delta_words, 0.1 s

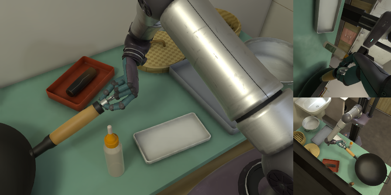R -110 585 515, -80 34 -49, 58 24 -78, 13, tips 16 30 125, 25 57 126, 6 60 125, -10 43 56, -22 42 51. Base. Camera 1620, 0 74 67, 100 -1 0

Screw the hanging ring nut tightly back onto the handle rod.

R right 1 away 1 tipaway 2 ccw 1 tipleft 1 open 4t500497500i500503500m500503500r500500500l501499500
